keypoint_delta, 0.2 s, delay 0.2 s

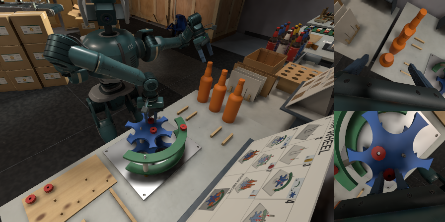R -54 572 594, 0 100 0, -100 0 -7, 29. L 252 421 983, 45 85 -27, -51 0 -86, 110. Base. Camera 724, 2 65 76, 100 -3 0

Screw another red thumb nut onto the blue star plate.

R500502500464500482534500518 L500500500
